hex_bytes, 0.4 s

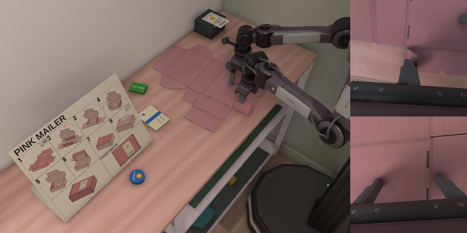R 280 1061 1126, 0 100 0, 56 0 83, 110. L 265 1011 925, -8 100 4, 56 1 83, 0. Base. Camera 1076, 0 77 64, 100 0 0

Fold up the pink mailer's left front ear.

8008048008008008000007D39909D3800800800FFF800800800
